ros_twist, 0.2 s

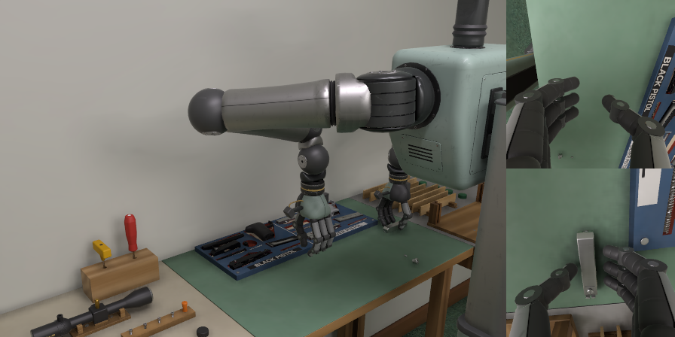R 418 -316 23, -1 0 -100, 100 -6 -1, 34, tips 0 -27 145, 23 25 147, 0 25 146, -23 25 147. L 317 176 135, 0 0 -100, 100 0 0, 29, tips 0 24 145, 23 -23 146, 0 -23 147, -23 -23 147. Base. Camera -528 1012 739, 75 -58 -32, -61 -79 0

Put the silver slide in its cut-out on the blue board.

right_twist: {linear: {x: -0.003, y: 0.001, z: -0.019}, angular: {x: 0.00, y: 0.00, z: 0.00}}
right_gripper: {position: 0.034}
right_thumb: {thumb_x: 0.000, thumb_y: 0.000, thumb_z: 0.000}
right_index: {index_x: 0.000, index_y: 0.000, index_z: 0.000}
right_middle: {middle_x: 0.000, middle_y: 0.000, middle_z: 0.000}
right_ring: {ring_x: 0.000, ring_y: 0.000, ring_z: 0.000}
left_twist: {linear: {x: 0.000, y: 0.000, z: 0.000}, angular: {x: 0.00, y: 0.00, z: 0.00}}
left_gripper: {position: 0.030}
left_thumb: {thumb_x: 0.000, thumb_y: 0.000, thumb_z: 0.000}
left_index: {index_x: 0.000, index_y: 0.000, index_z: 0.000}
left_middle: {middle_x: 0.000, middle_y: 0.000, middle_z: 0.000}
left_ring: {ring_x: 0.000, ring_y: 0.000, ring_z: 0.000}
cmd_vel: {linear: {x: 0.000, y: 0.000}, angular: {z: 0.00}}
